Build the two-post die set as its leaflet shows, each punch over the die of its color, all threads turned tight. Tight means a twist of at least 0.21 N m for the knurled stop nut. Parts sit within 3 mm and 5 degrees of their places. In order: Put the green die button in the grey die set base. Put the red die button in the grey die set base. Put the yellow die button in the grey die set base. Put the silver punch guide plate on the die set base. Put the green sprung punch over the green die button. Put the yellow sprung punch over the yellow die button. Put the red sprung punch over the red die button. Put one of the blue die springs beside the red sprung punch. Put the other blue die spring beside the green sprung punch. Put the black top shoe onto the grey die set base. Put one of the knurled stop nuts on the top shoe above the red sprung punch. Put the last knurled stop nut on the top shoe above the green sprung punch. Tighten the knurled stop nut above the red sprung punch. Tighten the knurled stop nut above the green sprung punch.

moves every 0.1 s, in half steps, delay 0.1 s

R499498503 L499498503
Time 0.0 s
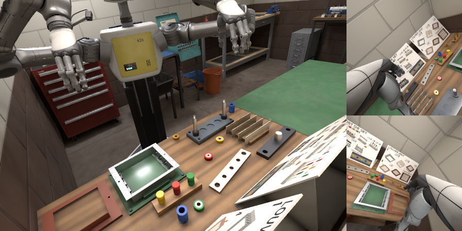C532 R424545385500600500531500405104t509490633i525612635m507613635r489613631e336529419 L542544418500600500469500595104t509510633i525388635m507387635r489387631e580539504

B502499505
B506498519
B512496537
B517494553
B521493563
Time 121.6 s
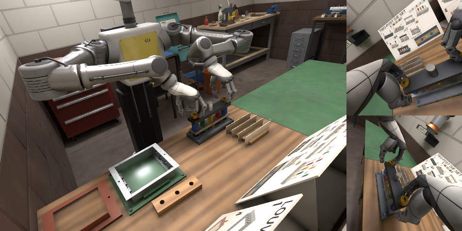C532 R503602409500600500599500487045t514523634i527584636m507583636r489544571e398539379 L539602437500600500426500567045t514477634i526416636m506415636r489457572e582563519

R526500462i498491499m500497499 L494498447i500506499m501509499
R553500498i499492499m500501500 L535498462i500500499m500507499
R562500530i500499500 L563500487i500498500m500502500
R538498544 L554500513m500499500
R506496539m500501500 L526498530i500498501
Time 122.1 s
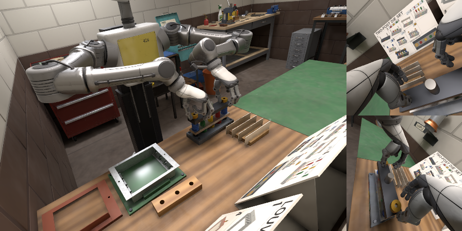C532 R511602405500600500599500486043t513519634i525577635m506578635r489544571e404541379 L543602428499600500427499568042t513481635i526422635m507423635r489457572e580562514

R503498537i500501500 L526498530
R513498536t501509499 L535498525t502489499
R500500545t502510499 L527500540t502487499e513486545
R473500549t502512499e496490500 L508500561t502486498
R447498529e468484498 L472500556t501493499
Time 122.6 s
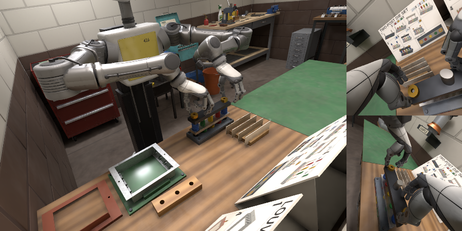C532 R510602416500600500599500486038t514524634i526579635m506579635r489544571e408540380 L549603439500600500426500568038t514475634i526421636m507421635r489457572e584560527

R438496497t500499500e449494496 L447496533t500501500
R456498466e452502497 L445498494t499504501
R482498451t499497500 L459498467
R491504442 L457500459i501505499
R485502443m498490499 L453498459t500501500i501511499
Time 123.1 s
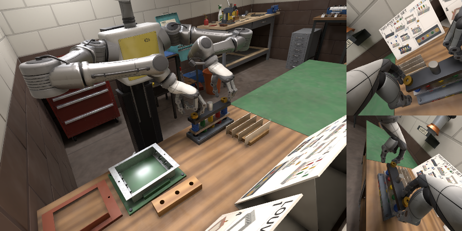C532 R503602412500600500599500487043t514524634i526579635m508587636r489544571e399538379 L541603440500600500426500567044t514476634i525412636m507421635r489457572e583561522

R499500449m499490499 L467496452i501512499
R526500462i498491499m500496499 L494498447m501509498
R552498496i499492499m500501500 L535498462i501500500m501507499
R561498528i500498500 L563500487i500498500m500502500
R537498542i500501500 L554500513i499497500m500499500
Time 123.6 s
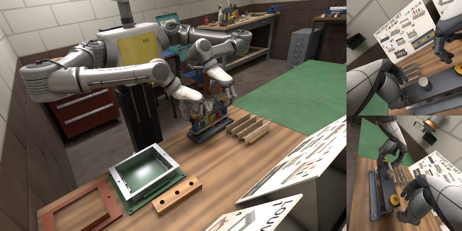C532 R508602403500600501599500486038t514523634i525577635m507577635r489544571e401540379 L540602428500600501427500568038t514477634i526424635m507422635r489457572e580562512

R506498539 L526498530
R504498538t501506500 L529498530i500499500m500499500
R517498538t501507500 L538500528t501492499
R504498547t501508500 L531502545t502489499e513490547
R473500549t502512499 L511502562t502486499e513488552
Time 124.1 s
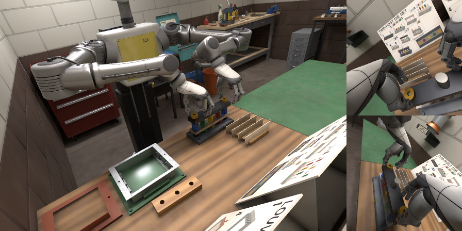C532 R512602413500600500599500486047t513516635i525579635m507579635r489544571e409540380 L548602434500600500426500567047t513484634i526421635m507421635r489457572e583561521

R445500525t501506499 L471498555t501494499
R436498496t500499500 L446496531t500501500
R456496466 L444496495
R483500453 L457498468t499503501
R491502442m498494499 L458500456
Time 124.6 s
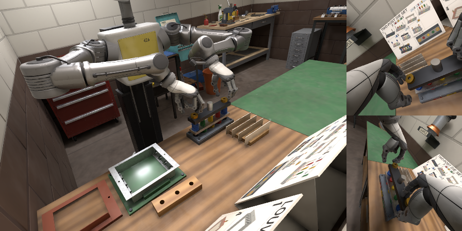C532 R503602415501600500599499487043t514524634i525579635m509586637r489544571e401538379 L542602442500600500426501567042t514476634i524414636m507421635r489457572e584562525

R485502443m497490498 L453500459t500501500i501510499
R500500460m499490498 L474496462i501512499
R524500481i498492500 L503498465i500509499m502508499
R531498513i498491499m500501500 L530498492i501501500m501509498e507492519
R522498536i499496500 L537500520i500498500m500502499e515488539
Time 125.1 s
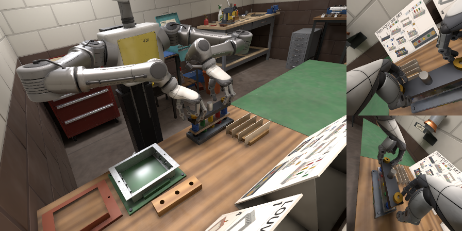C532 R505603405500600500599500486039t514523634i526579636m506576635r489544571e398539379 L538603432500600500426500568038t514477634i526425635m507421635r489457572e580563514

R510498533i500499500 L526498525i500496500m500499500
Ri501502500
Rm501501500
hold
hold
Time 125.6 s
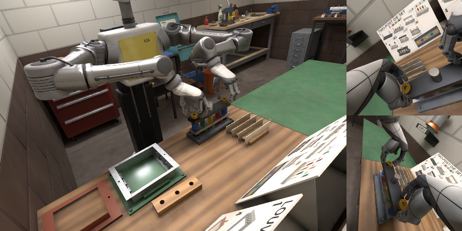C532 R507602409500600500599500486040t514523634i526579635m507579635r489544571e403539379 L543603435500600500427500568040t514477634i526421635m507421635r489457572e582561520

hold
R493498472
R492498448
R516498470e509500500
R541500515
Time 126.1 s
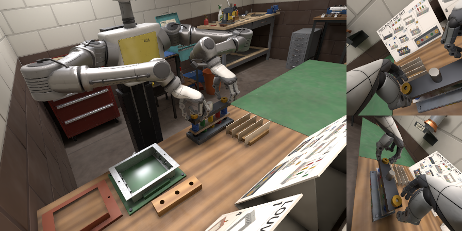C532 R506602403500600500599500486040t514523634i526579635m507579635r489544571e400540379 L543603435500600500427500568040t514477634i526421635m507421635r489457572e582561520

R531498540
R507498541
R503496541
R511496539t502510499
R496498547t502513499
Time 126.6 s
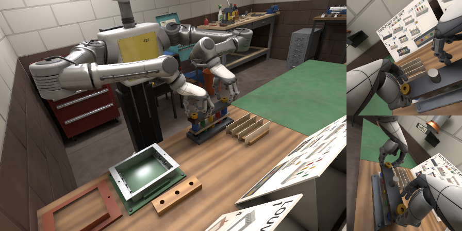C532 R511602410500600500599500486049t512514635i526579635m507579635r489544571e407539380 L542603435500600500427500568040t514477634i526421635m507421635r489457572e582561520

R470498548t502514498
R445498525t501507499
R439498495t500499500
R459498467t499496501
R484500454
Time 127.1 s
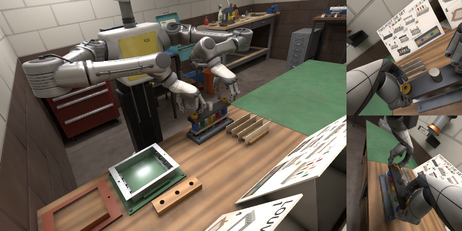C532 R503602416501600500599499486039t515526633i526579635m508583636r489544571e402538379 L543603435500600500427500568040t514477634i526421635m507421635r489457572e582561520

R489502443m498493499
R487502442m496487498
R504502458m497486498
R527500482i496490500
R531498513i497490499m500501500
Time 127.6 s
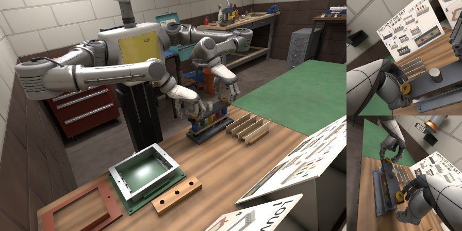C532 R503603405500600500599500486041t514523634i527583636m506576635r489544571e396538379 L543603435500600500427500568040t514477634i526421635m507421635r489457572e582561520

R521498534
R507498532i501500500
Ri501502500
Rm500501500
Ri500501500
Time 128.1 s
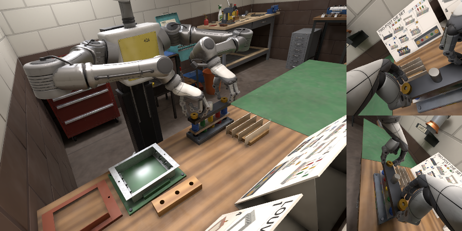C532 R507602410500600500599500486039t514523634i526578635m507578635r489544571e403539379 L543603435500600500427500568040t514477634i526421635m507421635r489457572e582561520

hold
hold
hold
R498498501
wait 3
Rt501504500i500497500m500497500 Lt500497500i500502500m500503500
R498498501t501505500i500496500m500496500 Lt501496500i500504500m500505500
Rt501505500i500496500m500496500 Lt501496500
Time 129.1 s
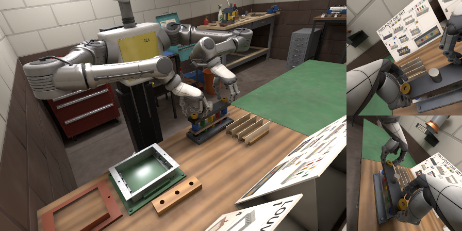C532 R507602409500600500599500486039t514523634i526578635m507579635r489544571e403539379 L543603435500600500427500568039t514477634i526421635m507421635r489457572e582561520

Rt501504500i500496500m500496500 Lt501496500i500504500m500505500
R498500501t501504500i500496500m500496500 Li500503500m500505500
Rt501504500i500496500m500496500 Lt500497500i500503500m500505500
Rt500499500i500496500m500496500 Lt500502500i500503500m500505500
Ri500496500m500496500 Li500503500m500505500
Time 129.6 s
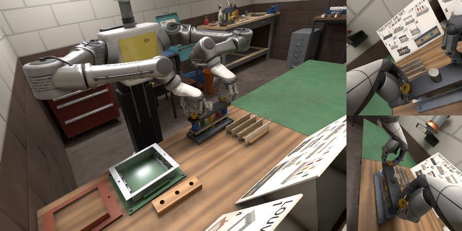C532 R507603409500600500599500486026t515529634i526572635m507572635r489544571e402539379 L543603435500600500427500568028t515472634i526427635m507430635r489457572e582561520

Rt500501500i499500500m500501500 Li500503501m499500500
R497498504500502500500t501515496i499494498m500495498r500500499 L498498501500504500500i500503500
R496498502500516500500t503529491i498488496m499489495r500500497 L496498502500526500500i500504500
R496498502500532500500t504537485i498483494m499484493 L497498504500552500500i500506500m500499500
R499498503500540500500t504534486i498482494r500500497 L500498504500574500500t500494499i499503499m501503499r500500499
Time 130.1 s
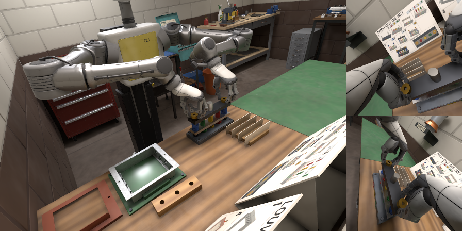C532 R507603409500600500598500482023t515531634i525570635m507570635r489544570e403538379 L543603435500600500431500573028t515474634i526431635m506430636r489457572e583561522

R501498502498542501500t503534486i497481493m500484493r500500497 L500498504500588500500t502480495i498509497m500510496r500500497
R501496502498542501500t503533486r500500497 L499500503498596501500t503468489i497515494m500516493
R499496503500544500500t503534486i496483494r500501497 L499498503498596501500t503467488i497519493m499516493r500500497e510454555
R498498501500544500500t503534486r500501497 L496498502499586503500t503468487i497521492m499515493r500500497
R498498501498542501500t503535485r500501497 L494496501499570503500t503469488i497522492m499514494r500500497
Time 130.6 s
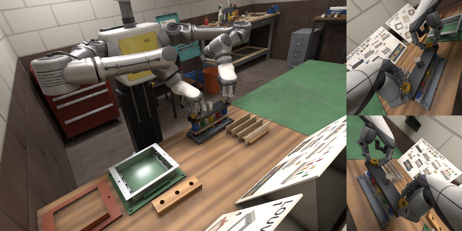C532 R507603409500600501585500448020t516532634i526568635m507569634r489544565e409537380 L543603435501600501499499600020t516468633i526430636m507434634r489457569e586553538

R498496501498542501500t503535485r500501497 L495496503499542503500t503469488r500500497
R498496501498540501500t503535485 L495496503498518501500t503469488r500500497
R496496500500528500500t503535485r500501498 L493496504t502469487m501512494r500499497
Rt503535485r500501499 Lt502469487r500499497
R496498500t503535485 Lt502469487r500499497
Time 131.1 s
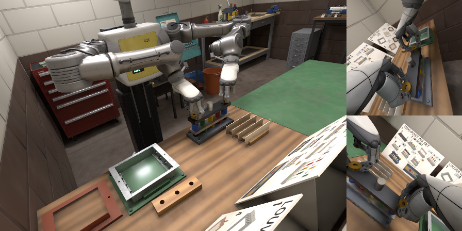C532 R507603409500600501564501423021t515532634i526567635m507569635r489546561e418536382 L543603435500600500531500595019t516468633i527430636m505436634r489456564e587548540

Rt503535485 Lt502469487i496523491r500499498
Rt503535485e503488501 Lt502469487r500499498
Rt503535485e511454508 Lt502469487r500499499
Rt503535485e520422517 Lt502469487r500499499
Rt503535485e524402526 Lt502469487
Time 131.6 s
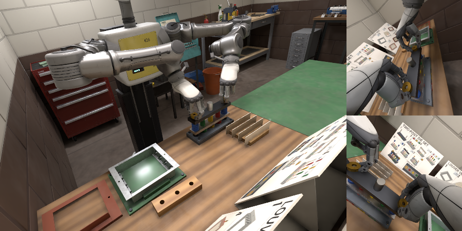C532 R507603409500600501563501423021t515532634i526567635m507569635r489546560e419532382 L544603435500600500531500595019t516468633i527430636m506436634r489454561e587548540

Rt503535486i497485495e530400534 Lt502469487m500512494
Rt503535486e533404539 Lt502469487
Rt503535486e537406547 Lt502469487
R496498502t503535485e542412553 Lt502469487
Rt503535485e546416560 Lt502469487
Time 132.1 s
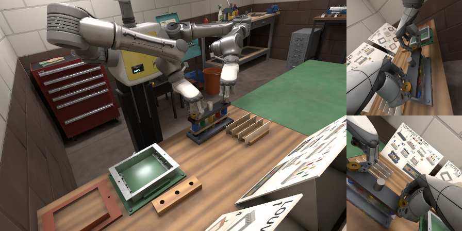C532 R507603409500600501564500423021t515532634i526567635m507569635r489546560e426507391 L544603435500600500531500595019t516468633i527430636m507435634r489454560e587548540

Rt503535485e549420567 Lt502469488
Rt503535485e554426576 Lt502469488m499512495
Rt502529490i497488496m499487495e555436578 Lt501475491i496519493m500510496
R496496500t500511497i499495498m500495498e538460555 Lt500490497i498507498m500504498
Rt500499500i500501500m500499500 Lt500501500i500499500m501500500
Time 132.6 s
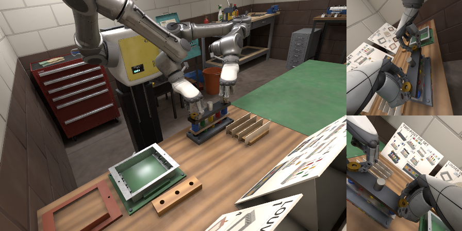C532 R507603409500600501563501423021t515532634i526567635m507569635r489546560e437486409 L543603435500600500531500595019t516468633i527430636m506435634r489454560e587548540

R496496500m500501500 L492496502m501500500
Ri500501500 Lt500501500m501500500
Rt500500499i500501500m500501500 Li500500499m500500499
Rt500498500i500502500m500502500 L495500503t500501500i500498500m500499499
R498500501t499494500i499506500m500507500r500499503 Lt499505500i500494500m500493499r500501503
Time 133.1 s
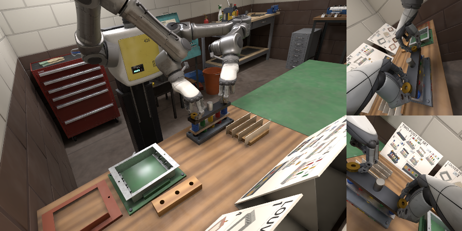C532 R507602409500600501563501422026t515529634i527570635m507572635r489546560e439484412 L543602435500600500532500595025t515471633i527428636m507432635r489454560e587548540

R498500501500498500500t499492500i499510500m500509500r500499506 L496500502500498500500t498509500i499493500m500488499r500501506
R496500500499478498500t499495500i499507500m500506500 L496498502500478500500t499507501m500487500r500501506
R496498500499454498500r500499506 L498498501500454500500t500503501m500494501r500501506
R496498500500434500500m500499500r500499505e465500479 L496498500502434499500m500500501r500501505
R496498500500422500500r500498504 L495498498502422499500r500501504
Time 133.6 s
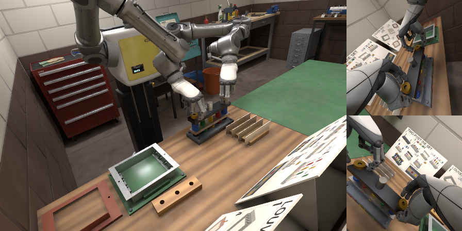C532 R507603409500600500574500433041t514522634i526579635m507580635r489545567e436484410 L543603435500600500517500599043t514479634i526421636m507419635r489455567e587550540

R498498501500414500500e509476527 L496498500500414500500
R500498500501414497500 L497500499499414498500
R501496502501422497500r500500501e558478558 L498498501499422498500r500500501
R496496502500434500500e539496530 L498498501501434497500
R494500501501460502500 L496498502501460497500
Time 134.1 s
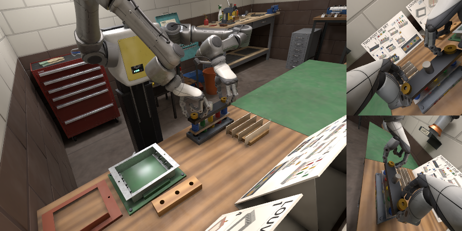C532 R507602409501600500600499498041t514522634i526579635m507579635r489543571e438479417 L543603435499600500448500585041t514478634i526421636m507421635r489456571e585559528

L496498500501484497500
R496498502500498500500
hold
Rt500501500i500499500m499499500 Lt500498500i499502500m500501500
Rt501505500i500496500m499495500 L497496499t501494500i499506500m500505500
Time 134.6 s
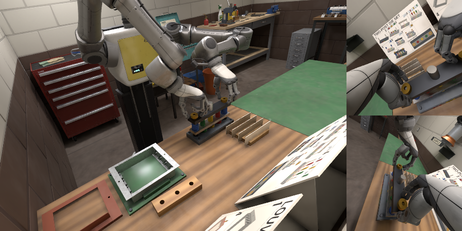C532 R507602409500600500599500516041t514522634i526579635m507579635r489543571e440479418 L543603435500600500434500575041t514478634i526421636m507421635r489456571e583560523

R497498499m500495500
Rt501504500i500496500m500495500 Lt501495500i500506500m500505500
Rt501504500i500496500m500495500 L496498502t501495500i500506500m500505500
Ri500496500m500495500 Lt500500499i500505500m500505500
R498500501t501504500i500496500m500495500 Lt500501500i500506500m500505500
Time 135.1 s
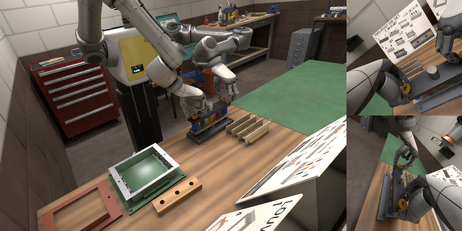C532 R507602409500600500599500516030t515527634i526574635m507572635r489543571e440479418 L543602435500600500434500575028t515472635i525429636m506427635r489456571e583560522

Rt500499500i500495500m500498500 Li500501500m500505500
Rm500501500 Lm500505500
Ri500498500m500501500 Lt500499500i500502499m500501500
R496498500500502500500t501513497i499495498m500493497r500500499 L496500502500502500500t501486497i499509498m500505498r500500499
R496498500500516500500t502525493i498490496m499487495r500500497 L496500502500520500500t503473491i498516495m500511494r500500497
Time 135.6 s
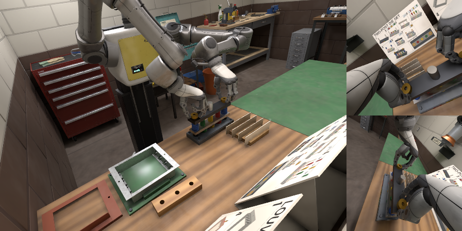C532 R507602409500600500599500516026t515527634i526569636m507570636r489543571e441479418 L543602435500600500434500575025t515473634i526431636m507432636r489456571e583560522

R496498500500530500500t502523493 L496498502500544500500t503471490i497517495m499513494
R496498502499540498500t502525492i498488496m499488495r500500497 L496498502500566500500t503472490i497516494r500500497
R496498502499542498500t503528490i498486495m500486494r500500497 L498498501500580500500t503469488i497519493m499514493r500500497
R496498502500542500500t503532488i498485495m500486494r500500497 L496498500501588502500t503466486i497522491m500514493r500500497e511464557
R496498502500542500500t503535486i497484495m500484493r500500497 L493498499499588503500t503467486m501512494r500500497
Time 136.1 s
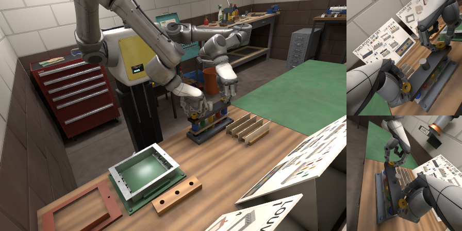C532 R507603409500600500599500484021t515531634i526567634m507568635r489543566e436479414 L543603435501600501485499599019t516468633i525430636m505437633r489456566e586555536

R496498502500544500500t503535486i497485495r500501497 L491496500499580503500t503468487i497524491m501510495r500499497
R496498500501544497500t503535485r500501497e492518479 L489496501499568503500t502469487i497525490m501508496r500499497
R494498501499542498500t503536485i497487495r500501497 L486496503498542501500t502470488i497526490m500506497r500499497
R494496501499540498500t503535485r500501497 Lt502469488r500499497
R496498500500528500500t503535486 Lt502469487i499526490
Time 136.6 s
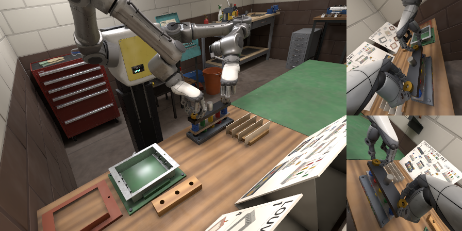C532 R507602409500600500588500452021t515531634i526566635m507568635r489545562e433482410 L544603434501600499530500595016t516467633i523429636m506440633r489455562e587549540

R496498500t503535485r500501499 L484496504503502501500t501470488r500499499
Rt503535486m498482492r500502499 L484496504t501470488
Rt503535485 Lt501470487m500505497
Rt502528490i498490496m499485493r500501500 Lt500476491i497521493m500504498
Rt501511497i499496499m501494498r500499500 Lt500490497i498508498m500502499
R492496497t500499500i500501500m501500500 Lt500501500i499500500m501500500
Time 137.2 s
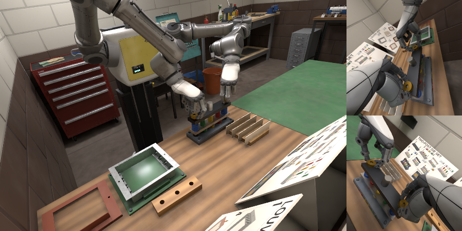C532 R507602410500600500583500445021t515531634i525566634m506569635r489547560e434483410 L544603435500600500531500595017t516467633i527429636m506440633r489454561e587548540

Rm501500500r500499500 L487494504i499499500m500499500
Rt500499500i500501500m500501500 Lt500501500
R493496499 Li500500499m500500499
R496494500t500498500i500501500m500502500 L488494504t500501500i500498500m500499499
R496484502t499495499i499505499m500506499r500499503e493500495 L491484504t499505500i500495500m501493499r500501503
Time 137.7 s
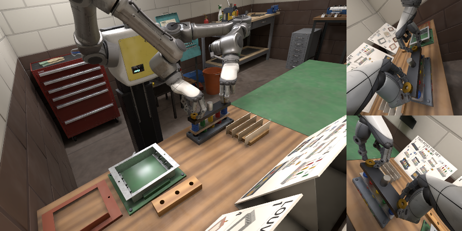C532 R507602409500600500583500444026t515528634i526570635m507571636r489546560e434482411 L543602435500600500531500595023t515470634i526428636m505435634r489454561e587548540

R495470503500500500500t499493500i499511500m500509500r500499506e477498489 L495470507500496500500t499509500i500493500m501486500r500501506
R479454502500502500500t499491500i499514500m500510500r500497507e456488488 L504460522500488500500t498512500i500492499m502482500r500503507
R459446503500502500500t498490500i500513501m500510500r500499506e434486484 L513456540500480500500t498511500i500491499m501484501r500502507
R438444502500504500500t499492500i500508500m500509500r500499505e417480486 L519454560500472500500t498509501i500491500m500489501
R420450502500506500500 L519452569502466499500t499505500i500494500m500495501r500500503
